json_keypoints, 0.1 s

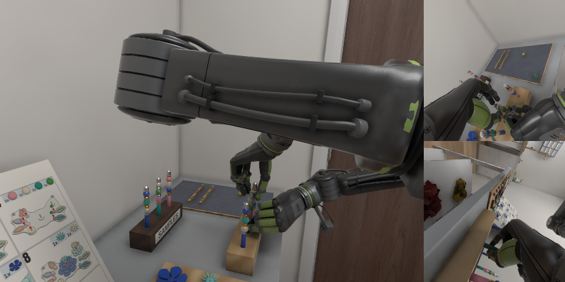R 482 248 70, 46 81 -37, -87 49 0, 0, tips 16 35 124, 17 56 126, 7 45 63, -10 43 56, -22 42 51. L 483 248 154, 0 0 -100, -90 -43 0, 20, tips 15 -29 124, 24 -65 125, 7 -65 125, -10 -40 66, -22 -39 59. Base. Camera -65 479 404, 95 -22 -21, -22 -97 3
{"right": {"points": [427.1, 150.6, 113.8, 490.8, 242.7, 69.5, 473.4, 252.6, 69.6], "thumb": [16.4, 35.4, 124.4], "index": [17.1, 55.7, 125.6], "middle": [6.7, 44.5, 62.9], "ring": [-10.5, 42.9, 55.7], "little": [-22.1, 41.7, 50.9]}, "left": {"points": [483.5, 248.0, 273.8, 465.1, 238.8, 153.8, 501.5, 256.3, 153.7], "thumb": [15.1, -29.3, 124.2], "index": [23.8, -64.7, 125.3], "middle": [6.5, -64.7, 124.9], "ring": [-9.8, -40.1, 66.1], "little": [-21.7, -39.2, 59.3]}, "base": [0.0, 0.0, 0.000]}

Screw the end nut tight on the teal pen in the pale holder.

{"right": {"points": [427.2, 150.2, 113.6, 490.9, 242.2, 69.2, 473.5, 252.1, 69.3], "thumb": [18.7, 49.7, 119.3], "index": [18.4, 41.6, 120.4], "middle": [6.7, 44.5, 62.8], "ring": [-10.3, 42.7, 55.7], "little": [-21.6, 41.8, 51.1]}, "left": {"points": [485.7, 247.1, 273.7, 472.4, 231.1, 153.8, 497.0, 263.4, 153.6], "thumb": [15.2, -29.7, 124.3], "index": [23.9, -65.5, 125.5], "middle": [6.5, -64.6, 125.0], "ring": [-9.9, -40.3, 65.7], "little": [-21.6, -39.2, 59.4]}, "base": [0.1, -0.2, 0.000]}
